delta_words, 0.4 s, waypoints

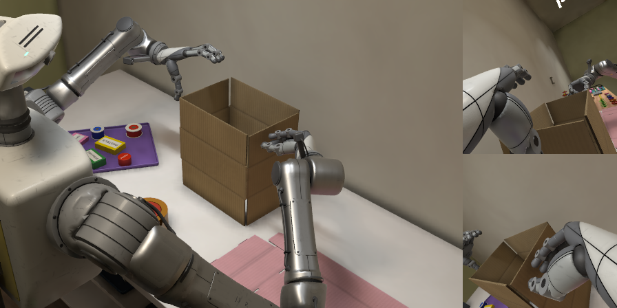R 102 777 1232, -76 31 57, 60 0 80, 16, tips 16 34 134, 25 67 135, 7 67 135, -11 68 131. L -82 751 1478, 54 64 -54, -65 73 21, 104, tips 6 39 115, 25 -142 112, 7 -143 112, -11 -143 109. Base. Camera 1046, 1 55 84, 100 -1 0

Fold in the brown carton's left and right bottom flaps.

R right 25 away 20 tipnear 1 tipleft 1 open 1t500500500i500499499m500500500r500500500 L right 50t500500500i500502502m500502502r500503503 B500499500
